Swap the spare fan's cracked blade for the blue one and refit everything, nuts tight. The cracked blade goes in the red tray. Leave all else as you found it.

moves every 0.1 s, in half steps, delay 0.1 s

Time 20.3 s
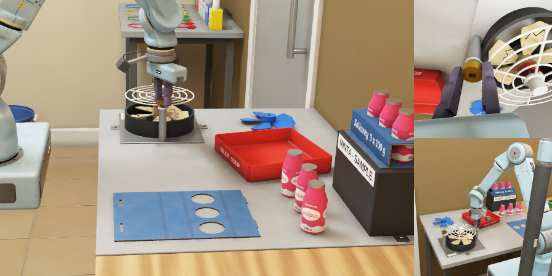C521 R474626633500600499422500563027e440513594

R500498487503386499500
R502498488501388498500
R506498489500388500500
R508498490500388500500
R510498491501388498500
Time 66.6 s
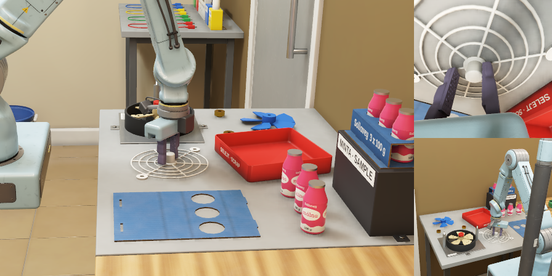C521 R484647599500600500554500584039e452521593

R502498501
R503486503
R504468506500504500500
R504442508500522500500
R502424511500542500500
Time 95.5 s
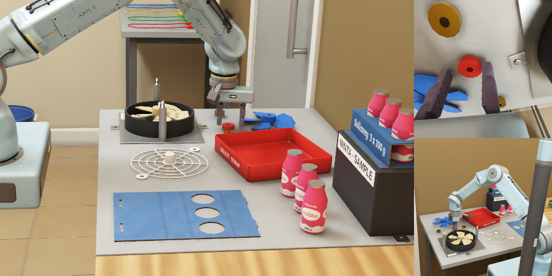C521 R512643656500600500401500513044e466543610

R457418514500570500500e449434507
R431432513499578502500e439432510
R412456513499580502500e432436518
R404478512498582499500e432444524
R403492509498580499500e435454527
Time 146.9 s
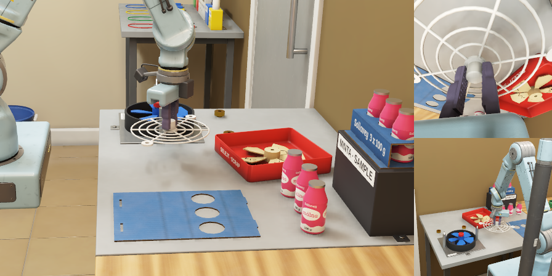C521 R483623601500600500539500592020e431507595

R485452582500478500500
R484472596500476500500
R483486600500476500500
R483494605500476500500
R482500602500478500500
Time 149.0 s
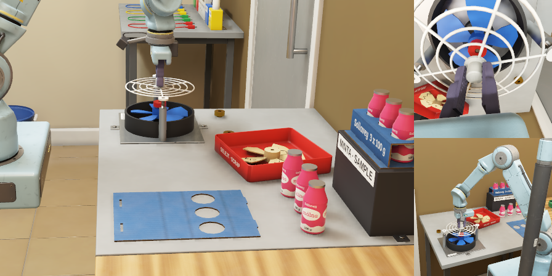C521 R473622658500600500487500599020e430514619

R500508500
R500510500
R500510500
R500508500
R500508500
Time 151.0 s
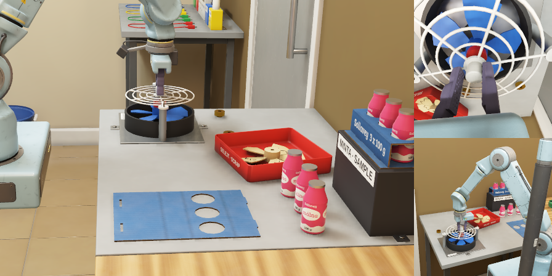C521 R473627658500600500487500599036e432516621

hold
hold
R499494502
R499480504
R509464512
R534456529
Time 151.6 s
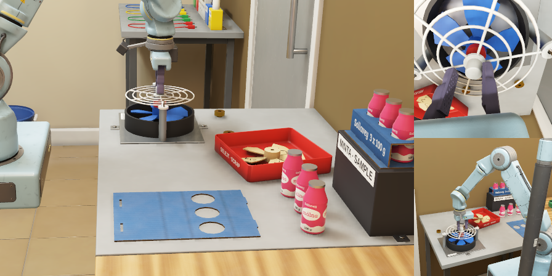C521 R474622659500600500487500599036e431515620

R560462545500502500500
R580478556
R588494562500502500500
R588506562
R584516560501502498500
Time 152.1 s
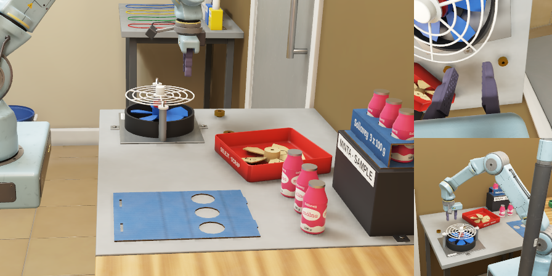C521 R495617674499600500488500599036e441526628

R580536556
R569558551502502501500
R554580539502502501500
R535586526501502498500
R517574512501502498500
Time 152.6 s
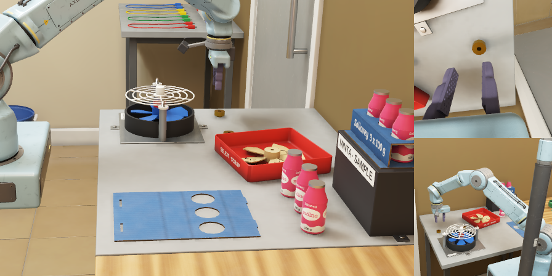C521 R511631686499600500490500599036e453545637

R505554504
R502528501
hold
hold
hold
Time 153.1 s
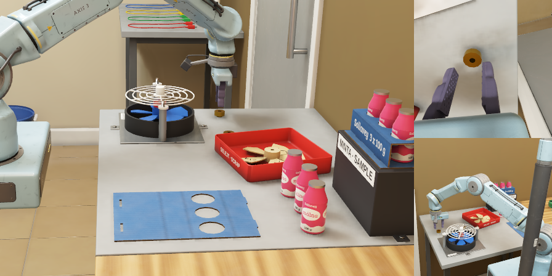C521 R512641687500600500490500600036e456553640

R497514501500486500500
R496528501500472500500
R496532499500480500500
R498526499
R499518496
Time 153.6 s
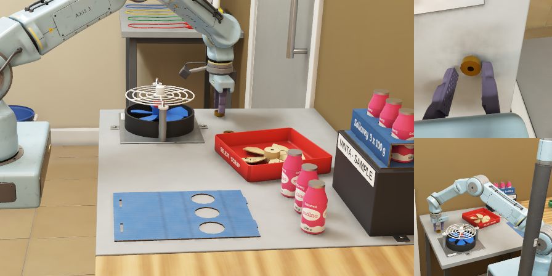C521 R511646687500600500477500597036e457556640

R502514494500500500500
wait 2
R500500500
hold
R500500500500500500487
hold
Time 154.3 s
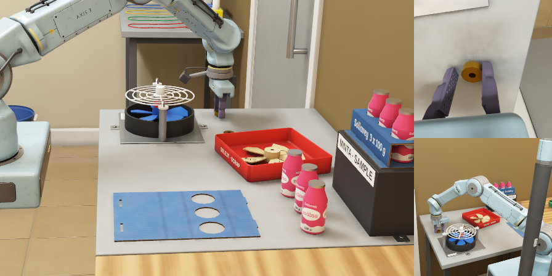C521 R512648686500600500477500597036e458557640

hold
hold
R500500500500500500493
hold
R500496500500496500500
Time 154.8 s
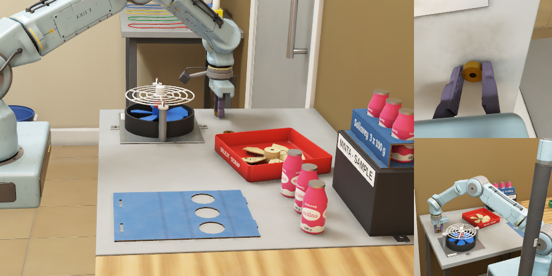C521 R512648686500600500477500597025e458557640

R498476499500480500505
R494450498500460500500
R487432495500432500500
R479426493500408500500
R472424490500398500500
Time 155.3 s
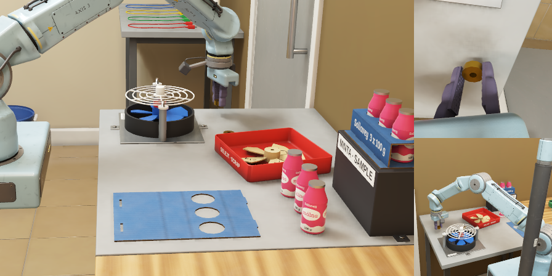C521 R510637685500600500441500581025e456547634

R464428489500398500500
R452436487500396500500
R442448485500396500500
R433464484500396500500
R428478482500396500500
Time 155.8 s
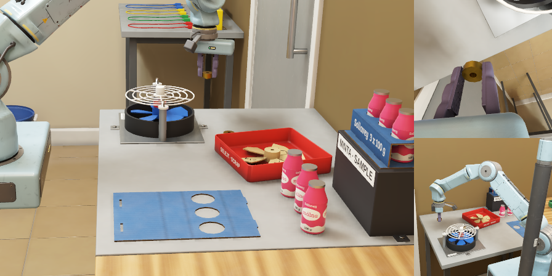C521 R497620682500600500400500496025e451532623

R427490484502396501500
R428496487502396501500
R430502487500398500500
R436506489500402500500
R448514492499414502500
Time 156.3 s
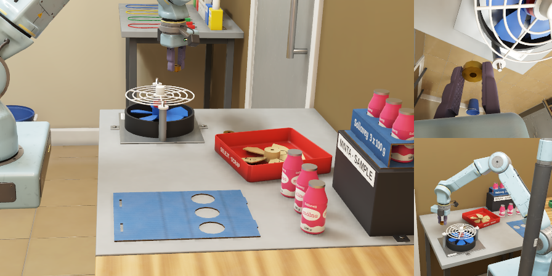C521 R479618678500600500440500420025e448525616

R468520495500436500500
R484516498500462500500
hold
R500500500
hold
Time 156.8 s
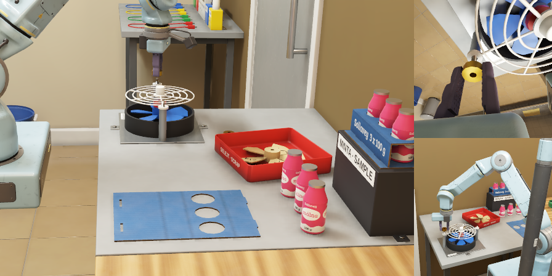C521 R471622677500600500486500401025e449525614

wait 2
R499502502
R499506502
R500508500
R500508500
R500508500
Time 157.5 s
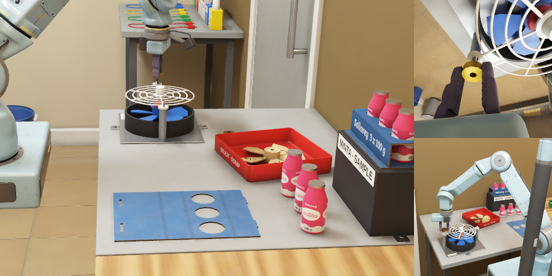C521 R471623677500600500486500401025e449525615

R500508500
R500508500
R500508500
R500508500
hold
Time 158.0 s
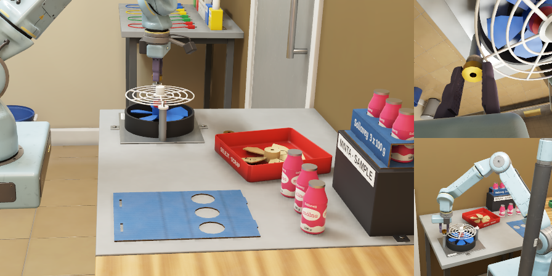C521 R471625677500600500486500401025e450526615

hold
hold
R500502500
R500506500
R500500500
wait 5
R498500499500522500500
R494502500500550500500
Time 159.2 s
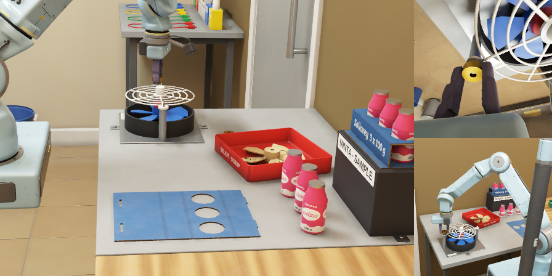C521 R471626677500600500480500402025e449526616

R493502502499578502500
R490502505499598502500
R491502507500608500500
R492502510500608500500
R496502511499612502500
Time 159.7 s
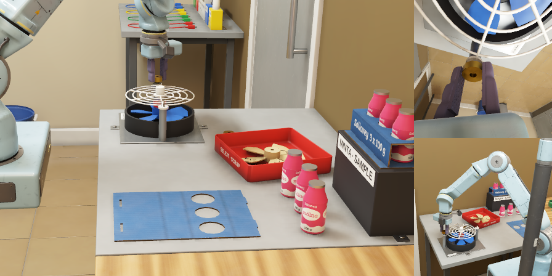C521 R468626679500600500416500446025e444524620

R498504512499612502500
R502504513497614501500
R503504514497614501500
R506504513500612500500
R509504512500614500500
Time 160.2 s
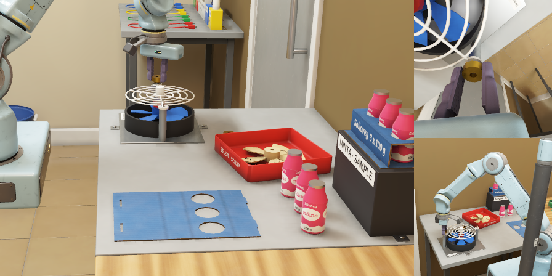C521 R468626682500600500417500556025e434522630

R512504509499616502500
R514504507499612502500
R516504504497614501500
R516504502498614499500
R516504497498616499500
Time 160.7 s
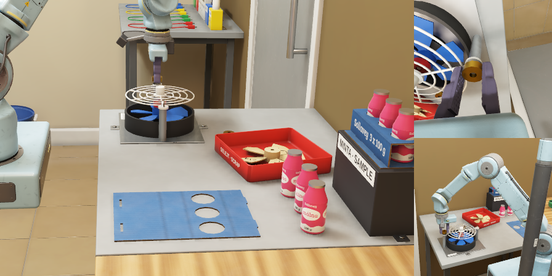C521 R471626684500600500501500600025e429523636

R515504495500612500500
R513504492498614499500
R512504490497614501500
R510506489499616502500
R507506486497614501500
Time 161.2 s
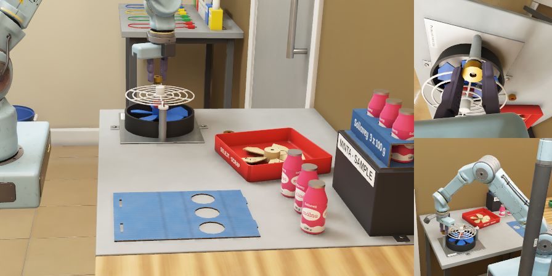C521 R474626682500600501593500536025e421526644

R503506486498612499500
R501506485498610499500
R502504490497576501500
R502504494498528499500
hold
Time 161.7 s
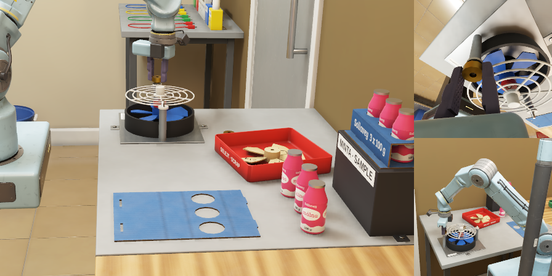C521 R474626680500600501592500461025e415527650

hold
R508504496500494500510
R510502497500482500500
R507502505500444500500
R502500513500406500500
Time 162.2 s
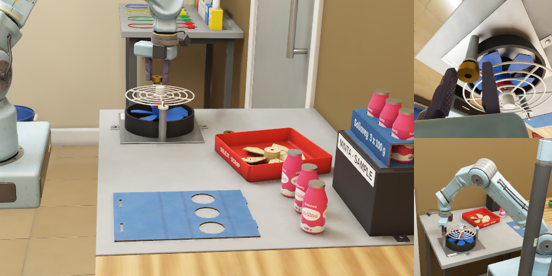C521 R475626680500600501598501480035e417527648

R501500515501390498500
R496500516501390498500
R492498516500388500500
R491500514500388500500
R488500510500390500500
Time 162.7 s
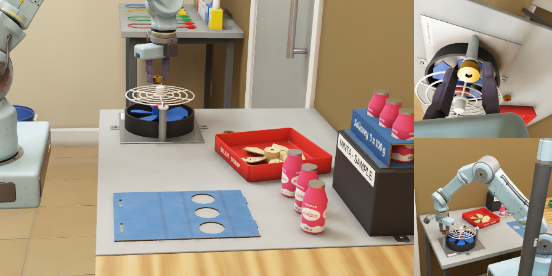C521 R475626683500600500574500567035e423526643

R485500507500388500500
R483500505502388501500
R483500500502388501500
R482498498500388500500
R483500494500390500500
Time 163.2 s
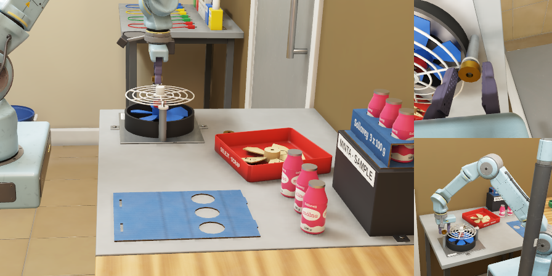C521 R470626685500600500467500594035e431524635

R486500491500390500500
R490500488503388499500
R492500487502388501500
R495498483500388500500
R498500482500390500500
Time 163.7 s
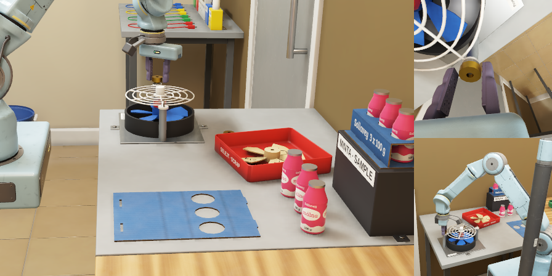C521 R467626681500600500401500517035e437522627

R500500483503390499500
R505500485502390501500
R507500486500390500500
R512500490500390500500
R513500494500400500500
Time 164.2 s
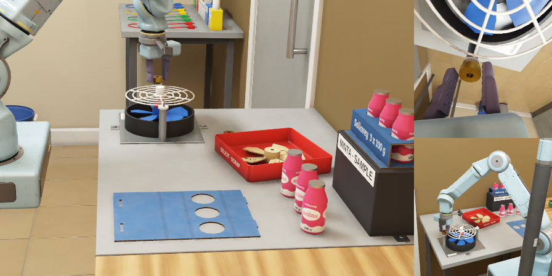C521 R468626677500600500436500423035e445524618

R510500497502436501500
R503500499502474501500
hold
hold
R501500503498512499487
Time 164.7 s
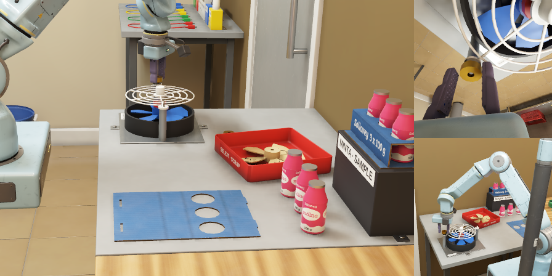C521 R470626677499600500462500408035e448525616

R501500504499530497500
R497500508499562497500
R493500508500590500500
R494500511500604500494
R496502511500610500500
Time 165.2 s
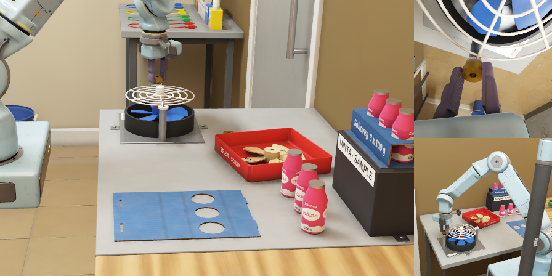C521 R468626679500600500414500449025e443523621

R498502512500608500500
R502502513500608500500
R503502514500608500500
R506502513500606500500
R510502512500610500500
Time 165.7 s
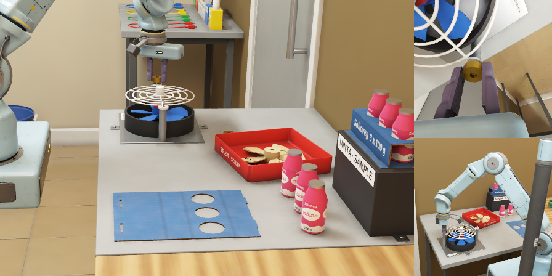C521 R468626682500600500412500547025e435522629

R511502510500606500500
R514502509498608499500
R516502508498606499500
R518502504500608500500
R519502500501606498500
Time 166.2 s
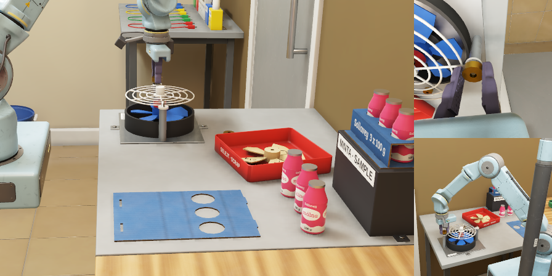C521 R471626684500600500493500600025e429524636

R518502498499608497500
R517502495498608499500
R515502493498608499500
R514502490498608499500
R513502488498608499500
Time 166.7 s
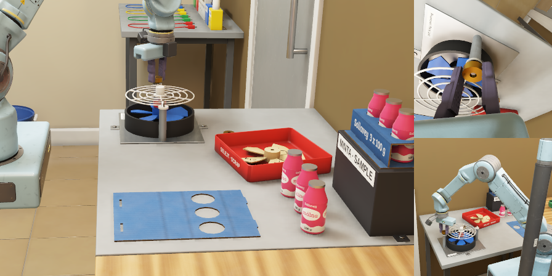C521 R473626683500600500581500559025e423525643

R511504487498608499500
R507504486498610499500
R505504485498606499500
R501504485498606499500
R498504487498600499500
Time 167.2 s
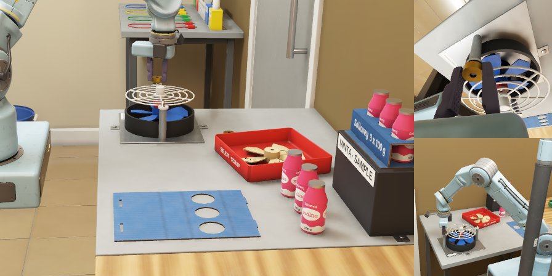C521 R474626680500600500592500462025e415528650

R499504491498562499500
R502504494498524499500
hold
hold
R506502496498494499510
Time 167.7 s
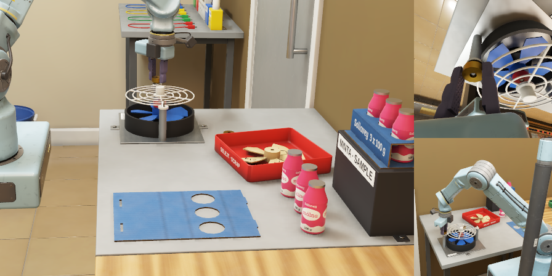C521 R474626679500600500578500437025e412529652

R510502495498480499500
R510502502500442500500
R507500511500406500500
R505500517500392500500
R500500517500386500500
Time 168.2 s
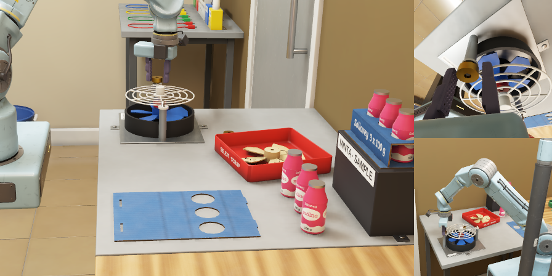C521 R476626680500600500599500483035e417528649

R496500516500384500500
R492498516502386501500
R491500514502388501500
R488500510500388500500
R485500507500386500500
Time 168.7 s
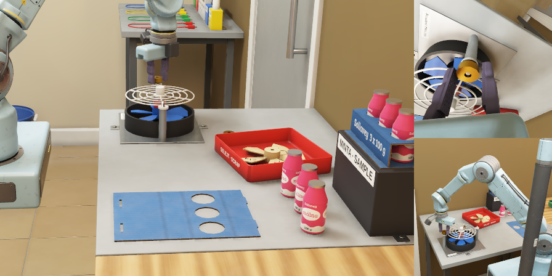C521 R474626684500600500560500580035e424526642

R483500505500386500500
R483500500500386500500
R482500498500386500500
R485500495500388500500
R486500491500386500500
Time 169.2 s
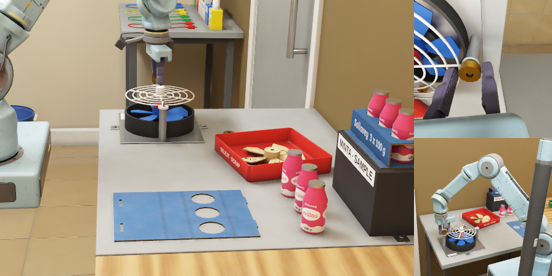C521 R469626684500600500449500586035e432523634

R489498490500386500500
R490498486500386500500
R493500483500386500500
R498500482500388500500
R502500484500388500500
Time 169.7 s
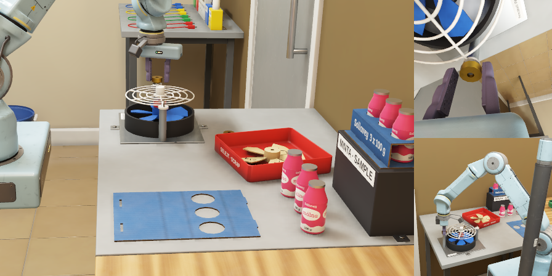C521 R467626680500600500400500495035e439522625

R505500485500388500500
R507500486500388500500
R511500487500392500500
R513500492499394502500
R516500497499398502500
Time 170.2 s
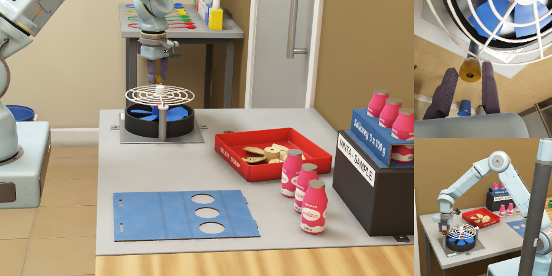C521 R469626677500600500454500411035e447525617

R511500498500426500500
hold
R500500500500494500500
hold
hold
